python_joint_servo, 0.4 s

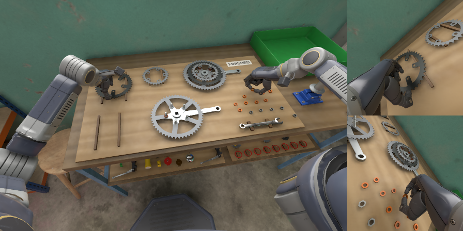R joints 77 81 -93 75 106 -55 -43, 519 -416 32, 0 0 -100, 84 54 0, 3, tips 17 33 106, 18 59 108, 6 44 67, -10 41 60, -21 40 54. L joints 37 57 -66 85 33 -76 34, 604 182 34, 0 0 -100, -100 1 0, 35, tips 15 -12 111, 15 -82 112, 6 -44 74, -10 -41 66, -21 -39 60. Torso joints 511. Base. Camera 104 -12 541, 55 -8 -83, -15 -99 0
right.servo_j([1.337, 1.406, -1.616, 1.305, 1.844, -0.966, -0.745])
right.gripper.move(0.003)
right.move_thumb(0.017, 0.033, 0.106)
right.move_index(0.018, 0.059, 0.108)
right.move_middle(0.006, 0.044, 0.067)
right.move_ring(-0.010, 0.041, 0.060)
right.move_little(-0.021, 0.040, 0.054)
left.servo_j([0.652, 0.995, -1.148, 1.490, 0.575, -1.330, 0.588])
left.gripper.move(0.035)
left.move_thumb(0.015, -0.012, 0.111)
left.move_index(0.015, -0.082, 0.112)
left.move_middle(0.006, -0.044, 0.074)
left.move_ring(-0.010, -0.041, 0.066)
left.move_little(-0.021, -0.039, 0.060)
torso.move(0.511)
base.move(0.000, 0.000, 0.000)

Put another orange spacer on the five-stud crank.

right.servo_j([1.272, 1.458, -1.569, 1.394, 1.907, -1.062, -0.802])
right.gripper.move(0.000)
right.move_thumb(0.017, 0.036, 0.105)
right.move_index(0.018, 0.056, 0.106)
right.move_middle(0.006, 0.045, 0.066)
right.move_little(-0.021, 0.040, 0.053)
left.servo_j([0.652, 0.994, -1.149, 1.489, 0.574, -1.328, 0.588])
left.move_index(0.015, -0.081, 0.112)
